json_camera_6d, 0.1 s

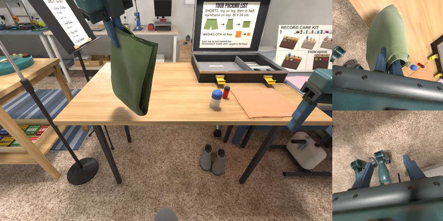R 320 37 313, -1 79 61, 98 12 -13, 68. L -132 -194 403, 3 53 85, 70 -62 37, 8. Base. Head 0 38. Camera 1187, 0 -79 -62
{"right": {"position": [0.320, 0.037, 0.313], "rotation": [0.180, -0.601, 0.778, 0.984, 0.122, -0.133], "gripper": 0.068}, "left": {"position": [-0.132, -0.194, 0.403], "rotation": [-0.715, -0.580, 0.390, 0.698, -0.615, 0.366], "gripper": 0.008}, "base": [0.000, 0.000, 0.000], "head": [0.000, 0.663]}

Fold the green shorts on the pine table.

{"right": {"position": [0.320, 0.037, 0.313], "rotation": [0.180, -0.601, 0.778, 0.984, 0.122, -0.133], "gripper": 0.068}, "left": {"position": [-0.132, -0.196, 0.404], "rotation": [-0.813, -0.489, 0.316, 0.581, -0.715, 0.389], "gripper": 0.004}, "base": [0.000, 0.000, 0.000], "head": [0.002, 0.662]}
